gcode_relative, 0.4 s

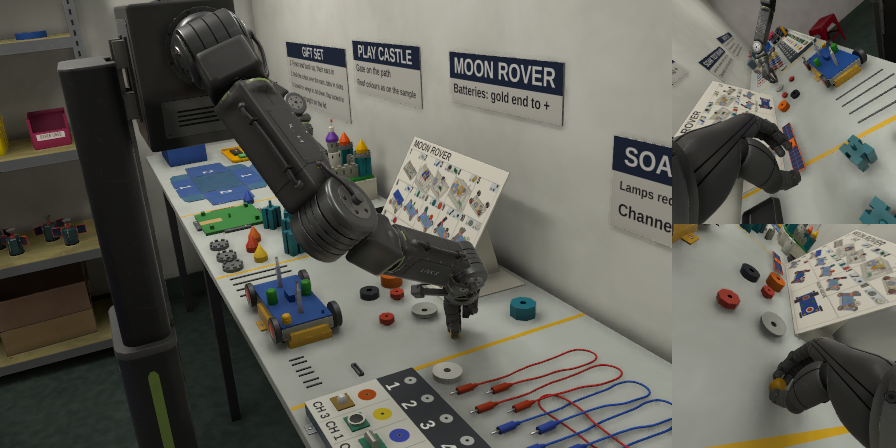R 440 -245 817, 0 0 -100, 49 87 0, 11, tips 13 27 104, 20 50 105, 5 51 105, -8 34 51, -18 33 46. L 388 359 981, -1 0 -100, -17 98 0, 26, tips 12 -20 104, 20 -58 105, 5 -58 105, -8 -34 55, -18 -33 50. Base. Camera -120 -1171 1451, 32 88 -35, 92 -38 -9

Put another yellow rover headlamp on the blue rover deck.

T1 G91 G1 X-45.8 Y30.9 Z34.9 A0.2 B-0.2 C3.5 S0.0
T1 M100 (ring) -0.2 -0.1 -1.9
T1 M100 (little) -0.3 0.1 -1.7
